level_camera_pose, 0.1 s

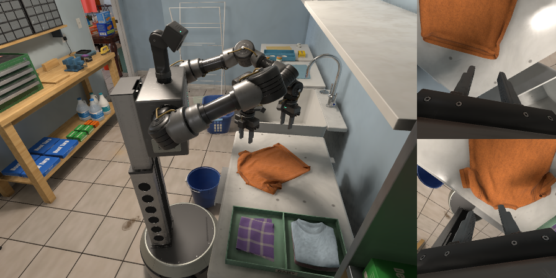R 149 693 958, 0 100 0, 66 0 -75, 45. L 374 703 1084, 0 100 0, -48 0 88, 45. Base. Camera 1713, -3 58 81, 100 4 0
R537673489500600500566500425045 L594676521500600500452500588045 B500500500

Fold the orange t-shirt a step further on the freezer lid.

R538679495501600500565499424040 L591682522500600500453500588039
